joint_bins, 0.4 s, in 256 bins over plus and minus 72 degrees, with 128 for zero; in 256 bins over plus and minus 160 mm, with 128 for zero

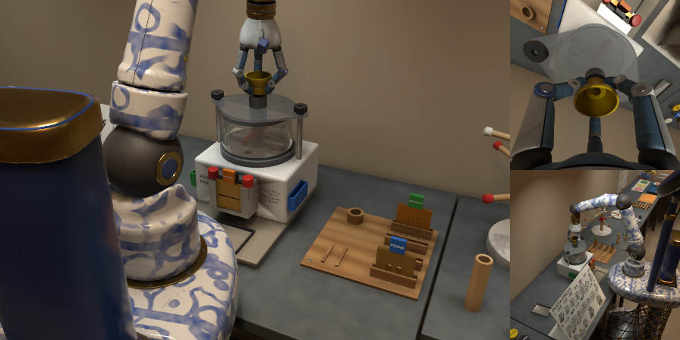R joints 24 18 17 98 -3 65 -83, 501 -66 289, 2 4 -100, 24 97 5, 28, tips 0 -22 145, 19 11 145, -19 11 145. Torso joints 572. Base. Camera -509 -299 654, 85 21 -48, 23 -97 -2

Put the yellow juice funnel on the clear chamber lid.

128 129 128 129 128 126 128 24 128 128 128 127 128 128 128 128 127 128 128 128 128
